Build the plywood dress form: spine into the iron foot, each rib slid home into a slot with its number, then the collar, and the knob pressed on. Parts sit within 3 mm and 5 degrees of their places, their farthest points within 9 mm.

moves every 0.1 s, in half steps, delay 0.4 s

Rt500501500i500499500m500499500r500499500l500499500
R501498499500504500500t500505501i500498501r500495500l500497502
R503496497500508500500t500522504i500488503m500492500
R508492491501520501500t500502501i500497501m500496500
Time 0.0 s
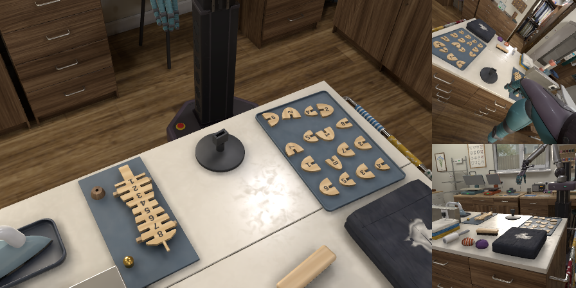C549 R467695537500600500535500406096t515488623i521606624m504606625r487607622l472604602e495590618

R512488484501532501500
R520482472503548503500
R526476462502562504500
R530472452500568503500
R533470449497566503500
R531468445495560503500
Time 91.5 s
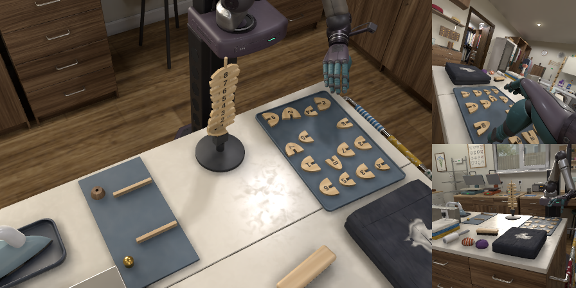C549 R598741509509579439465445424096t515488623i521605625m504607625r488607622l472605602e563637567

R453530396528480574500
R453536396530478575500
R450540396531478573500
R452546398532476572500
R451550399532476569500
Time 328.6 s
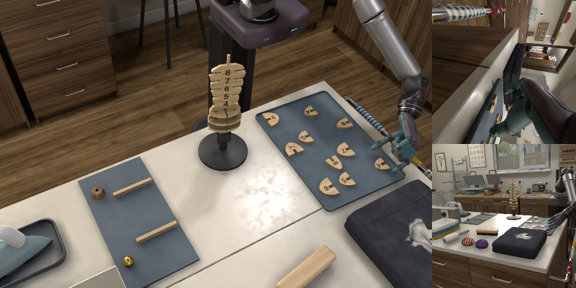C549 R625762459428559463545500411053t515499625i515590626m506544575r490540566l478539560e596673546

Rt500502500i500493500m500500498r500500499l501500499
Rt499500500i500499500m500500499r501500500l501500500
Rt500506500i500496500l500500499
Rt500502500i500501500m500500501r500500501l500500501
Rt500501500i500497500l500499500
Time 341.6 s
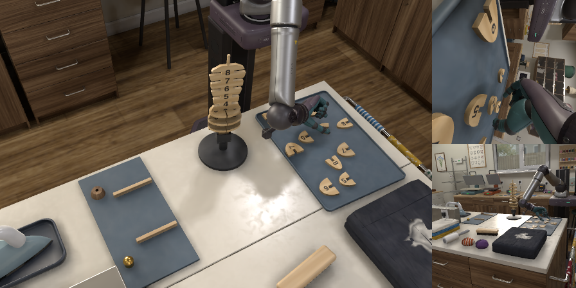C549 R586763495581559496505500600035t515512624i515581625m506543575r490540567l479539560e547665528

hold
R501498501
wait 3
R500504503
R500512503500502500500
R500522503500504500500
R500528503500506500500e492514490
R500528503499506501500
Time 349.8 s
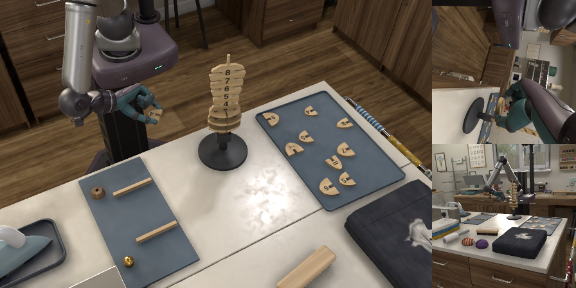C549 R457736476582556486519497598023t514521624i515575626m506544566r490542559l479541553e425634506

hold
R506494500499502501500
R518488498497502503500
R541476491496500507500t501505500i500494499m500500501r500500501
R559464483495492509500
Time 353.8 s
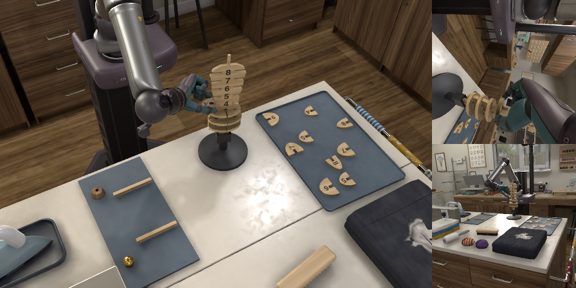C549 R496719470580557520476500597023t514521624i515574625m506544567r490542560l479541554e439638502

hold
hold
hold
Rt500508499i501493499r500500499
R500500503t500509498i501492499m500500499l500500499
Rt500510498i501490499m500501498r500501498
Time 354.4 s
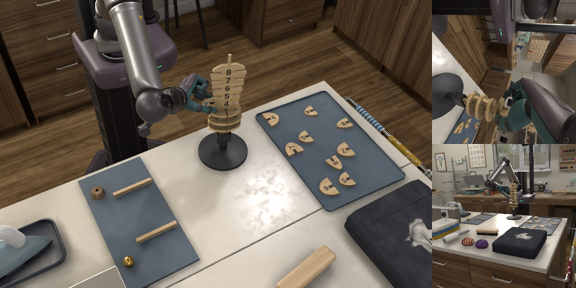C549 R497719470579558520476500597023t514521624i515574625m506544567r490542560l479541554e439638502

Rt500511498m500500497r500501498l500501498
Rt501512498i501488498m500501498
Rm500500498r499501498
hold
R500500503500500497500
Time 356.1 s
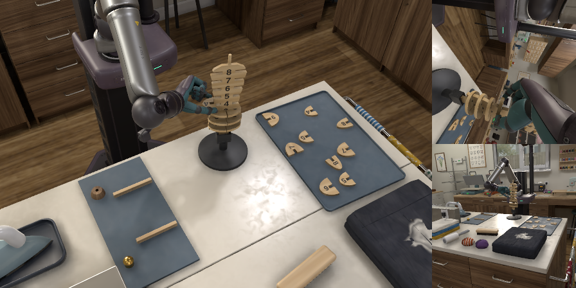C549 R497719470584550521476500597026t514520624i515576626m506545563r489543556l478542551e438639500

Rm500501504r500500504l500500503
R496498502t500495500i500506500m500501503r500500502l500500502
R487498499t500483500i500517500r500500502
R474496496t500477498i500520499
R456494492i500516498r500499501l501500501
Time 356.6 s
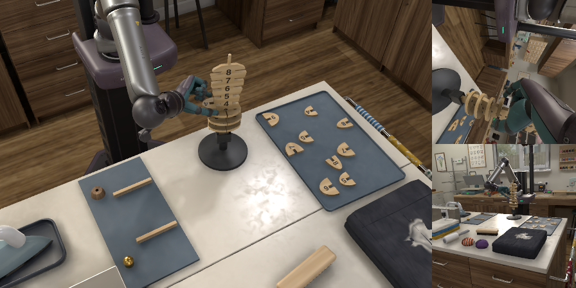C549 R497719470584550521476500597035t515512625i515582626m506542571r490541562l479539557e438639500

R440492486501502499500
R438490474506512503500r500499501
R443488459513524506500
R452484443523540510500
R458482433532552512500
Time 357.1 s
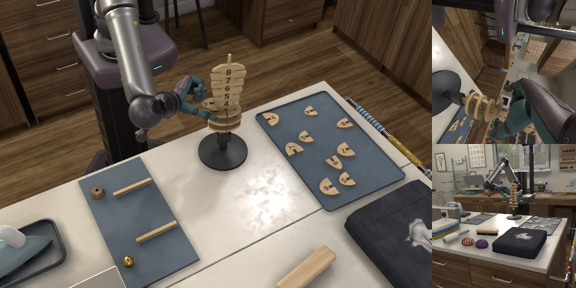C549 R494719470584550521476500597068t515490623i515603625m506543574r490541565l478539559e437639500

R459478429536562514500
R462476428540566512500
R465472431542570510500
R467472435543570506500
R469470442543572503500
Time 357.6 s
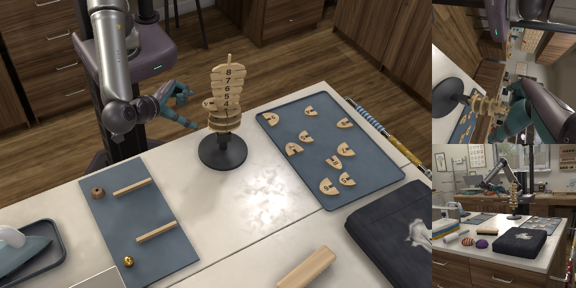C549 R485717463585552514489492599071t515488623i515604624m506543574r490540566l479539560e433639498

R470470446544572502500
R472468453545572498500
R472466459544572493500
R473466465543572491500
R474466469542572486500
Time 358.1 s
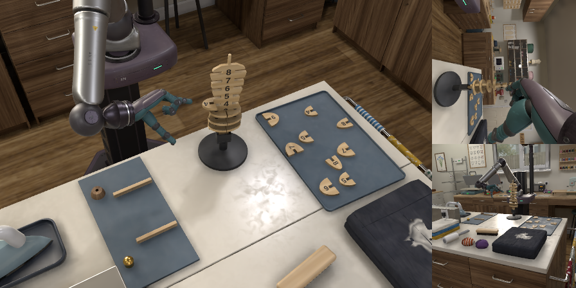C549 R477712447581558489537464586071t515488623i515604624m506543574r490540566l479539560e429639498

R475466474542570484500
R478466480540570482500
R477466487538570478500
R480466493537572477500
R479466500535572473500
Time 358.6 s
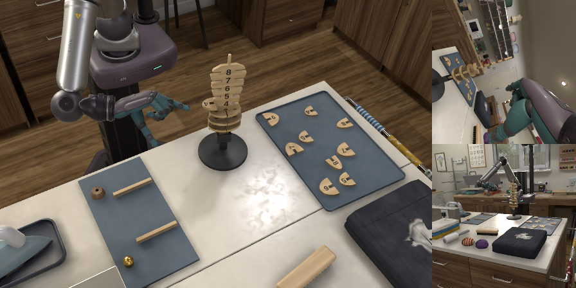C549 R472706438573561470567442546071t515488623i515604624m506543574r490540566l479539560e425634505

R482464505534570471500
R484466512531570469500
R485466519528570466500
R486468525526570462500
R488470532523570459500
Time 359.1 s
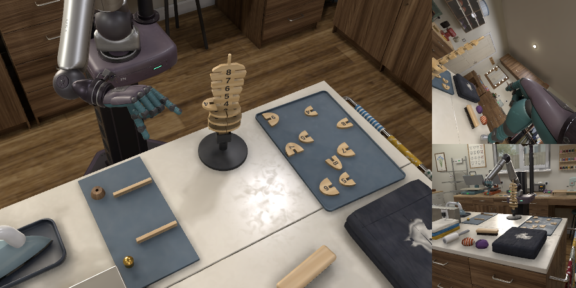C549 R468699434564562453568427496071t515488623i515604624m506543574r490540566l479539560e425628519

R491472540522568458500
R494476546517568457500
R497480551515564457500
R499484555512562457500
R502488561510560456500
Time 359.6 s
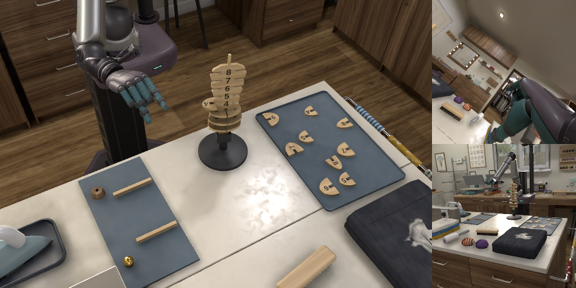C549 R465693436553558438538419456071t515488623i515604624m506543574r490540566l479539560e425623539

R504492565508558456500
R509498570506558452500
R514504580503558449500
R523514591500560443500
R532524599497558441500
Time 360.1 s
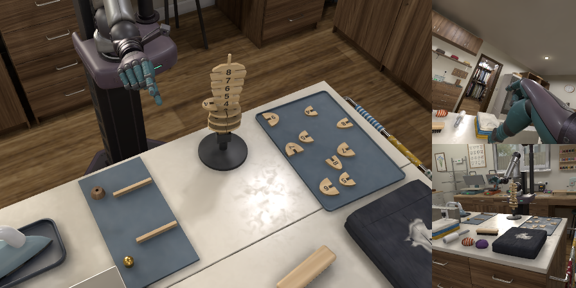C549 R465688445539551423492419442071t515488623i515604624m506543574r490540566l479539560e421622556

R544538607492556437500
R557552610488550436500
R571570612482544433500e670542365
R585588606476534430500e701564401
R596606594474524431500e717580453
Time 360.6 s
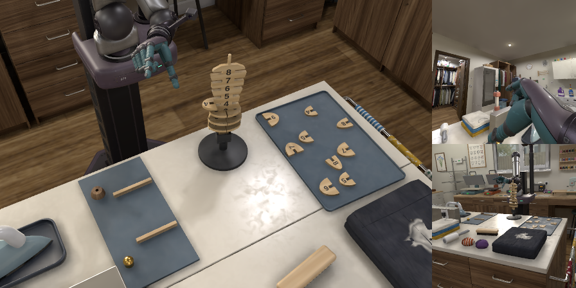C549 R468688460525540412445431453071t515488623i515604624m506543574r490540566l479539560e422622552

R603618577471512431500e714592507
R602622554472502435500e692596543
R591614528474496445500e658590561
R573594506481492456500e618578557
R551566492487492470500e577556537
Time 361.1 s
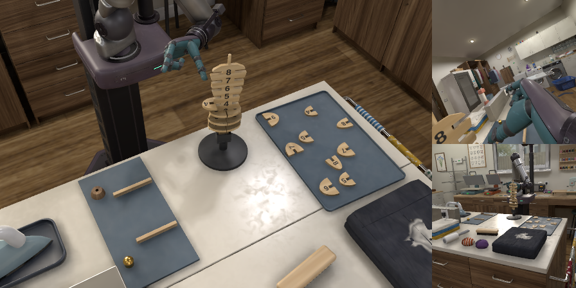C549 R480699478514525404413457476071t515488623i515604624m506543574r490540566l479539560e452629530

R532542486493492481500
hold
hold
R501502499
hold
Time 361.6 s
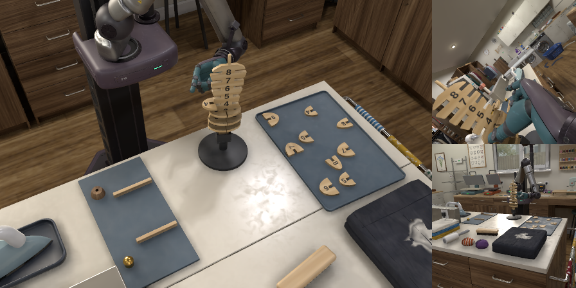C549 R499720485519502402402490481071t515488623i515604624m506543574r490540566l479539560e482645538

hold
R497498500
hold
hold
R496498499
hold
R494498500
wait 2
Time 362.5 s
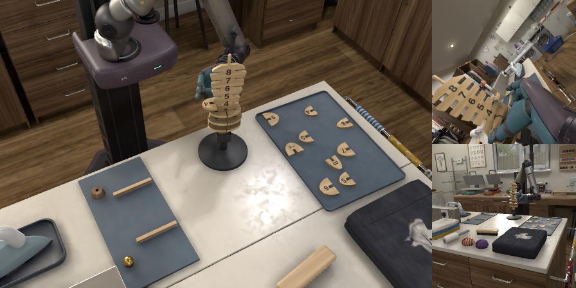C549 R502723483521500402402494479071t515488623i515604624m506543574r490540566l479539560e484648538

R497498500
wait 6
Rt500498500i501505498m500501503
Rt500491496i502513494m499508519r500500508l500499504
Rt500484491i504519489m498538538r498518537l500503523
Rt500482487i505523484m497568533r494559547l495530543
Rt502485488i504511490m499576511r497587525l490571530
Rt501492492i502508492r500568500l489578500
Rt499497497r503528492l496550482
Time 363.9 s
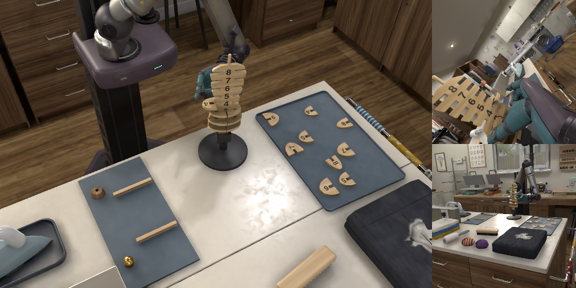C549 R501723483521500402402494479077t515484621i516607623m506545581r490540568l479539561e484647538

Rt499499499m501505497r501511494l501517487
Rt500503502i500497503m501497503r500500502l503501499
R498498496t500510508i500488510m500488510r500491508l503493507
R501498487t500511509m500488510r500488509l502491508
R503498476499500501500t500510508i500487509m500487509r500488509l501490508
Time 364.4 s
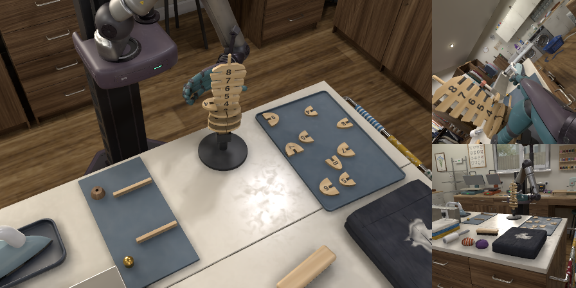C549 R501723483521500402402494479096t516464607i521629607m503629609r487625608l468618591e484647538

R507498466t500507504i500489507m500494504r500496503l500496504
R508498459t500505502i500495503m500494503r500495503l500496503
R510496456499500501500t500504502i500496502m500496502r500496502
R508498459t500505503m500497502
R507496466499500501500t500502500i500496502
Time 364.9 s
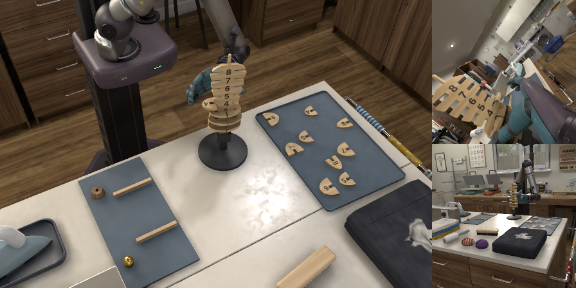C549 R502723482521500402402494479096t515475616i521617617m504617619r487616616l472611597e484648538

R503498479t500495497i500500501
Rt500503502i500498502m500496502r500496502l500497502
R496500496t500505504i500496502m500495502l500496503
R493500499501500496500t500506502m500498500l500497502
R492500500t500505500i500493502m500497500r500493501l500495503
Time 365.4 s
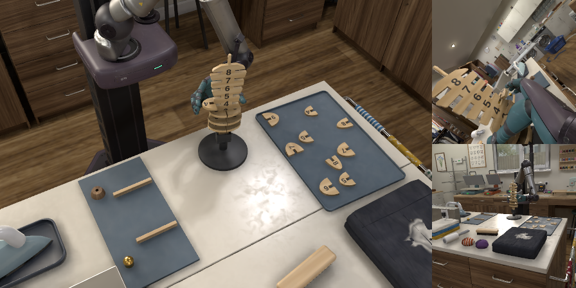C549 R504723474521499402402492479096t515483620i521609622m504610623r488611619l472607600e484649535

R496498502t500504500i500492502m500495500r500492500l500495503
R496498502500500497500t500505501i500496501m500497501r500501500l500501500
Rt500505502i500497501m500497501r500497500l501497502
Rt500506502i500497501r500496500
Rt500507502i500496501m500497500
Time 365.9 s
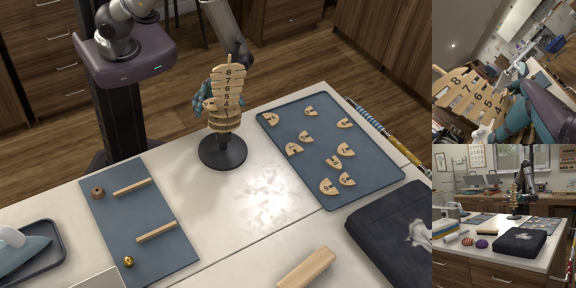C549 R504723472521499402402493479096t515487622i521604625m504606625r488605622l472603603e484649534

Rt500508502i500496501r500498500
Rt500508502i500496501m500497500r500498500l500499501
Rt499498501i500506499m500502500r500505500l499504498
Rt499496500i500508498m500503500
hold
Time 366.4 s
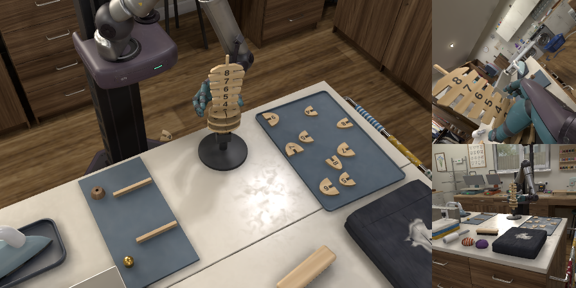C549 R504722472521499402402494479092t516492623i521597627m504601626r488598622l473598606e484648534

Rl500502499
R499498499503500500500
R500498494507500501500
R501498493509500502500t500501500
R500498494507502501500
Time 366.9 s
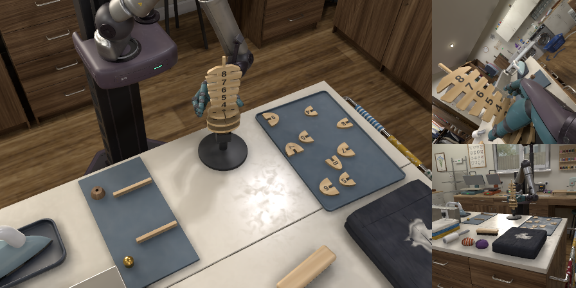C549 R503722472521499402402494479095t515491624i521601626m504602626r488602622l472600605e484648534

R498498496504502501500
hold
R497498500
hold
Rt500502500i500498500m500498500r500499500l500499501
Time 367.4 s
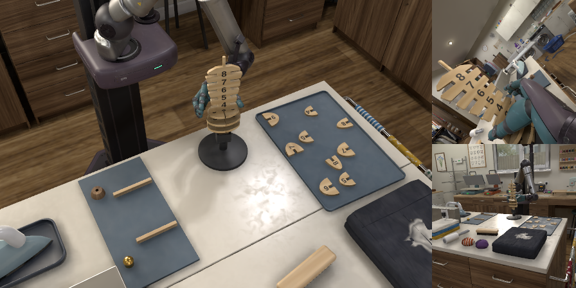C549 R504723471521502402402494479095t515492624i521602625m504602625r488602622l472601604e483647533

hold
Rm500499500r500499500
R499498501
R500498503499502501500t499502501i500499500m500498500r500498500l500499501
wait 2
R497498500500500500500
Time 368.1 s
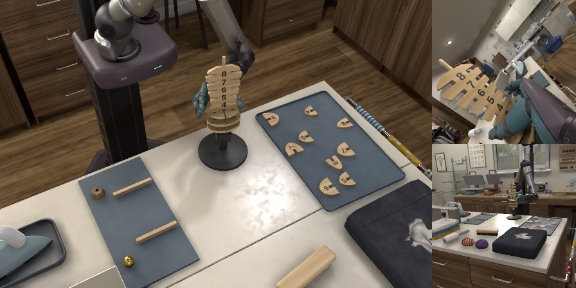C549 R504723471520503402402494480092t516493624i521600625m504600625r488602622l472600605e483647533

Rt500501500
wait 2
Rt500491497i500509497m500511498r500510498l500509495
Rt500482492i500515494m500516495r500515495l500514491
Rt500485493
Rt500494496
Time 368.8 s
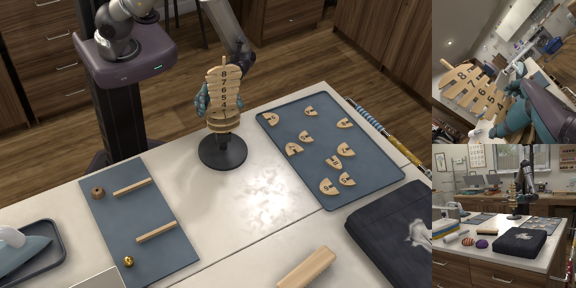C549 R504722471520503402402494480089t515494625i521599625m504599625r488600622l472598606e483648533

hold
Rt500501501l499504497
R497498506
R495498514l499503498
R492498530
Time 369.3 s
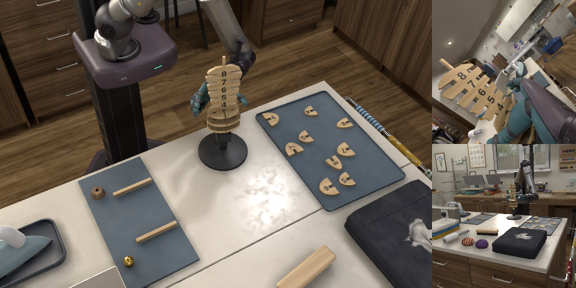C549 R504722471520503402402494480096t515479618i521614620m504614621r488615617l473609599e483648533

R487498547
R486496557
R486496555
R488498543l500499500
R492498527
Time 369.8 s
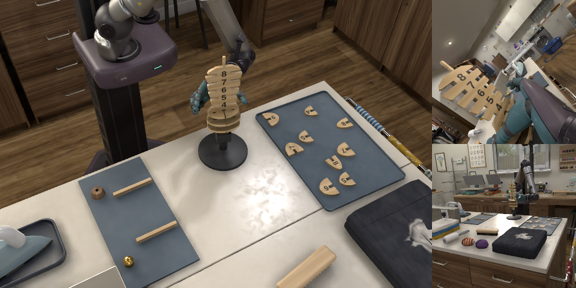C549 R504722474520503402402494480096t515480619i521614619m504615621r488615617l472612597e483647534

hold
Rl500501500
Rl500500501
Rl500500501
hold
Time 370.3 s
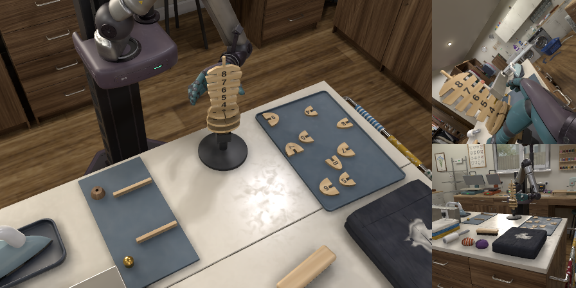C549 R502722482520503402402494480096t515480619i521614619m504615621r488615617l472611597e483646537

hold
R495498509
R493498520
R489498536501500496500
R490498544502500489500
R491496546504502477500
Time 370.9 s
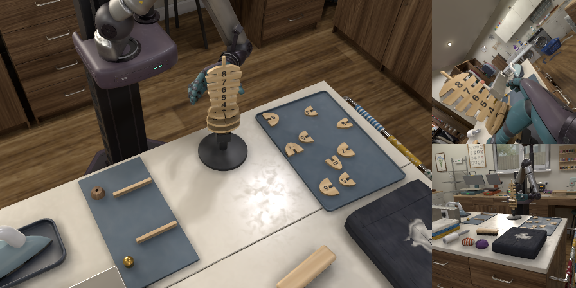C549 R502722483520503402402494480096t515480619i521614619m504615621r488615617l472610598e483646538

R494496540508502464500
R498496536511504448500
R500496533515506435500
R505496534516508428500
R509496535517510424500
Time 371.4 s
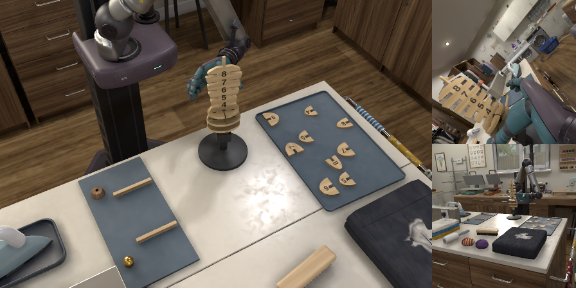C549 R501722489520503402402498480096t515480619i521614619m504615621r488615617l472610598e482645540

R512498540517512424500
R517498544518512423500
R524498554520512424500
R530498562519512425500
R533498568516510434500
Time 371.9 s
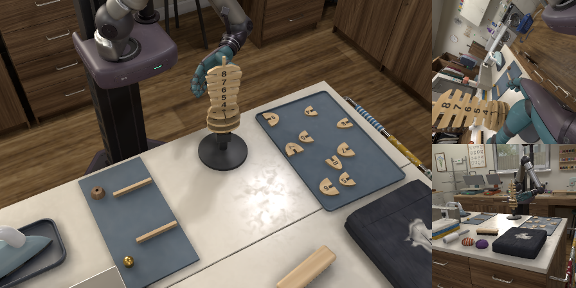C549 R502721495517504402409538485096t515480619i521614619m504615621r488615617l472610598e473638541

R535498566514508443500
R528498552510506458500
R519498539508504470500
R511498523
hold
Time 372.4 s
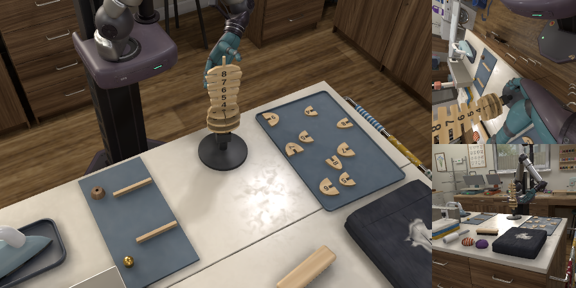C549 R506722505512508401438578499096t515480619i521614619m504615621r488615617l472610598e464632543

hold
hold
hold
B499500500
B493500500
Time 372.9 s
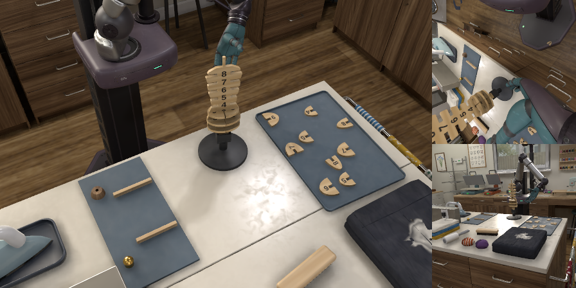C549 R511721513512511401455589504096t515480619i521614619m504615621r488615617l472610598e461631545

B480500500
B465501500
B452501500
B443500500
B438500500
B437500500
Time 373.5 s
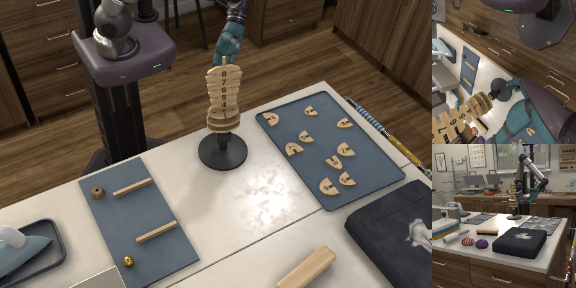C549 R509722516511511401455589505096t515480619i521614619m504615621r488615617l472610598e459631548

B440500500
B446500500
B455500500
B467500500
B481500500
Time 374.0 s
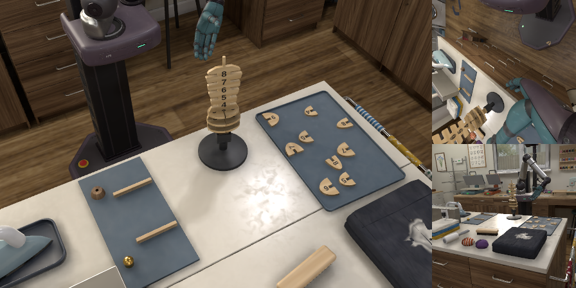C549 R493721544512511401455589504096t515480619i521614619m504615621r488615617l472610598e445631573

hold
hold
hold
hold
hold
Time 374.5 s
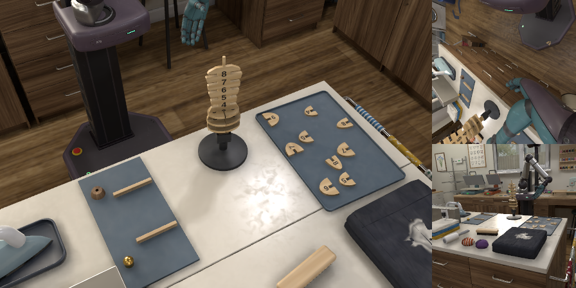C549 R484721560512511401455589504096t515480619i521614619m504615621r488615617l472610598e434631591

B500500500
R497502500
R499510499e503510500
R499518499e503520500
R497528500e500532500
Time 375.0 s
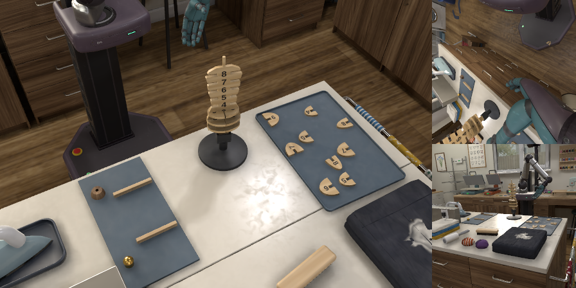C549 R484721559512511401455589504096t515480619i521614619m504615621r488615617l472610598e434631591

R497538500e500542500
R497548500e500550500
R497558500e503556500
R497566500e508562500
R497568500e508564500
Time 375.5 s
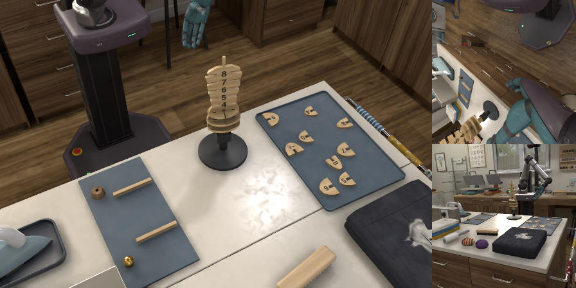C549 R484725559512511401455589504096t515480619i521614619m504615621r488615617l472610598e435633591

R497564500e506562500
R497560500e503560500
R497556500e501558501
R497558500e501558501
R497556500e500558500
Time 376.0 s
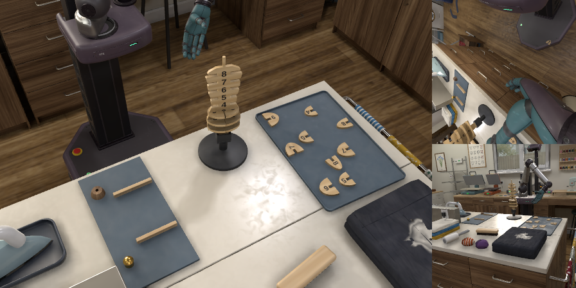C549 R484736559512511401455589504096t515480619i521614619m504615621r488615617l472610598e435643591

R497558500e500560500
R497558500e500560500
R499558499e500560500
R499558499e503560500
R499558499e503560500
